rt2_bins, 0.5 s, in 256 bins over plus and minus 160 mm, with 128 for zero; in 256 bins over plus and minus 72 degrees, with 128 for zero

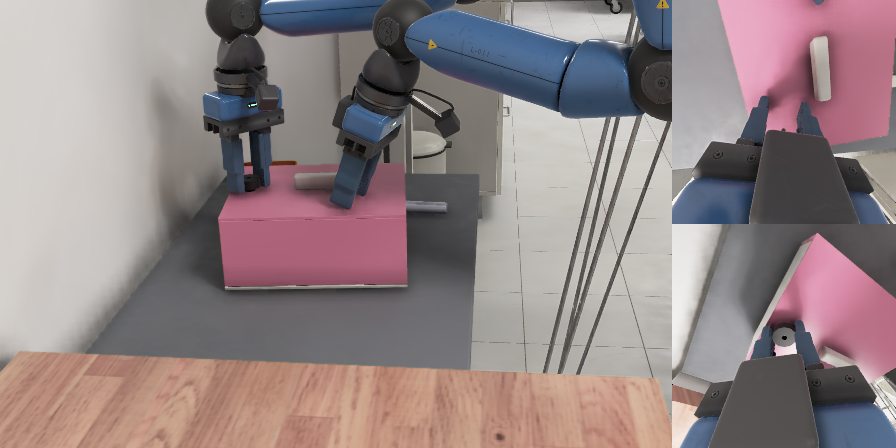R 543 36 958, 0 0 -100, -68 -73 0, 30. L 399 74 958, 34 -8 -94, -24 -97 0, 41. Base. Camera 210 1200 1372, 17 -91 -37, -99 -17 -4

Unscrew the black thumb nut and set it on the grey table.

0 128 128 128 128 129 169 255 128 128 128 128 128 128 145 128 128 128
